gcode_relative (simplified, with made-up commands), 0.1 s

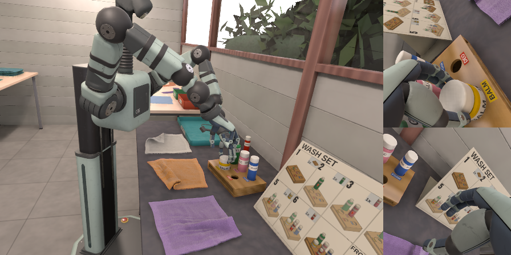R 514 -177 254, 1 0 -100, 94 33 1, 49, tips 13 8 105, 20 70 105, 6 70 105, -8 34 55. L 516 62 87, 3 -2 -100, -77 64 -3, 43, tips 12 -8 104, 20 -64 105, 5 -64 105, -9 -36 47. Base. Camera 586 -918 578, -22 91 -34, 96 27 8

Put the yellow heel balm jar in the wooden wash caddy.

T1 G91 G1 X0.0 Y0.0 Z0.0 A0.0 B0.0 C0.0 S49.3
T2 G91 G1 X0.0 Y-0.3 Z0.6 A0.0 B0.0 C0.0 S43.4
T2 M100 (thumb) 0.0 4.6 0.0
T2 M100 (index) 0.5 -2.5 0.0
T2 M100 (middle) -0.2 -2.6 0.5
